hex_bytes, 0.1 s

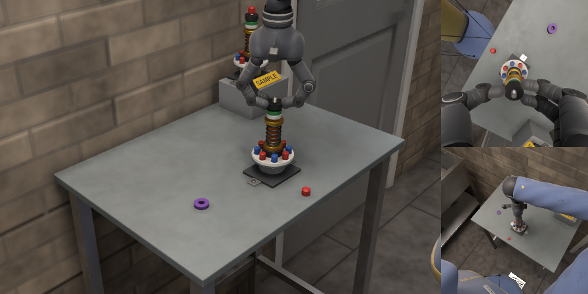R 109 516 1076, 0 100 1, -97 0 23, 26, tips 0 -28 159, 15 20 160, -15 22 160. Camera 686, 0 50 87, 100 1 0

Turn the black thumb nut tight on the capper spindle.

7F98008007FC7FD7E7EC78007F280F80081780F800818809
